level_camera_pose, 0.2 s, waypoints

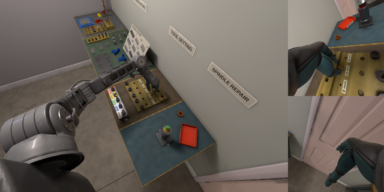R 345 298 -345, 0 100 0, 89 0 45, 96, tips 15 -12 123, 21 106 124, 4 106 125, -13 107 122. L 54 711 526, 0 100 0, -90 0 44, 11, tips 15 -29 125, 15 -65 126, 6 -44 74, -10 -41 66. Base. Head 63 56. Camera 783, 0 83 56, 100 0 0
R586575164500600500589500545096t500500500i500500500m500500500r500500500 L513678382500600500410500544011t500500500i500500500m500500500r500500500 B500500500 E500500

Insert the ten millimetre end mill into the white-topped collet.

R586574164 L514684382500600500410500544009t500497500i500503500
